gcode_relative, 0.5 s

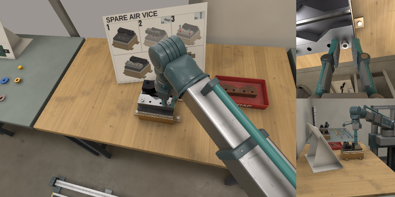R 542 -477 124, 0 0 -100, -99 15 0, 21. Base. Camera 480 -184 638, 23 -48 -84, -96 -24 -12

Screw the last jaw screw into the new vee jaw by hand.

G91 G1 X0.3 Y0.1 Z-0.3 A0.0 B0.0 C-1.8 S0.0
